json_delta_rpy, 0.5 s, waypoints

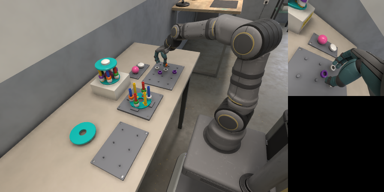R 432 -234 93, -1 0 -100, 91 -42 -1, 36, tips 13 15 105, 18 63 105, 3 63 105. Base. Camera 163 454 545, 36 -63 -68, -90 -44 -7

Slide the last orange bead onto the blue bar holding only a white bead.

{"arm": {"position": {"x": 10.2, "y": -94.1, "z": -21.6}, "rotation": {"roll": -0.5, "pitch": -0.4, "yaw": -22.7}, "grip": 0.45, "thumb": {"thumb_x": 0.1, "thumb_y": -0.3, "thumb_z": 0.0}, "index": {"index_x": 0.0, "index_y": 0.1, "index_z": 0.0}, "middle": {"middle_x": 0.0, "middle_y": 0.1, "middle_z": 0.0}}, "base": {"forward": 0.1, "left": 0.0, "turn_left": 0.0}}
